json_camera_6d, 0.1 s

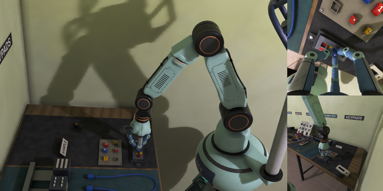R -26 222 1467, -12 83 54, -8 -55 83, 14, tips 0 -15 146, 13 8 146, -13 8 146. Base. Camera 1883, 11 -83 -55
{"arm": {"position": [-0.026, 0.222, 1.467], "rotation": [-0.989, -0.062, -0.133, -0.077, -0.553, 0.830], "gripper": 0.014, "thumb": [0.000, -0.015, 0.146], "index": [0.013, 0.008, 0.146], "middle": [-0.013, 0.008, 0.146]}, "base": [0.000, 0.000, 0.000]}

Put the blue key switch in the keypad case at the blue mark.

{"arm": {"position": [-0.026, 0.227, 1.469], "rotation": [-0.989, -0.062, -0.133, -0.077, -0.553, 0.830], "gripper": 0.011, "thumb": [0.000, -0.013, 0.145], "index": [0.012, 0.007, 0.146], "middle": [-0.012, 0.007, 0.146]}, "base": [0.000, 0.000, 0.000]}
